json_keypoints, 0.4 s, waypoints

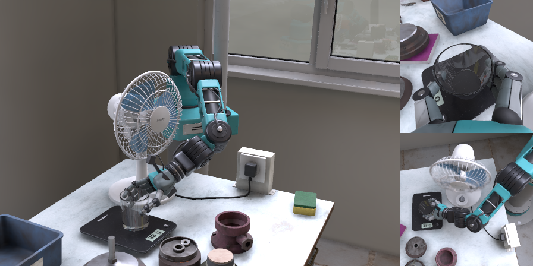R 365 636 78, 85 21 -49, 24 -97 -1, 69, tips 0 -45 122, 19 39 123, 0 39 123, -19 38 123. Camera 638 1860 738, -33 -88 -34, -94 34 2
{"arm": {"points": [263.9, 610.3, 136.7, 354.8, 678.9, 78.3, 376.2, 592.6, 77.8], "thumb": [0.0, -44.9, 122.0], "index": [19.3, 39.0, 123.1], "middle": [0.0, 38.9, 123.3], "ring": [-19.3, 37.9, 123.4]}}

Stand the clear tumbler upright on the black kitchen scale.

{"arm": {"points": [263.4, 609.9, 136.4, 354.0, 679.7, 78.1, 375.9, 591.3, 77.5], "thumb": [0.0, -46.1, 122.0], "index": [19.3, 40.0, 123.1], "middle": [0.0, 39.9, 123.3], "ring": [-19.3, 39.0, 123.4]}}
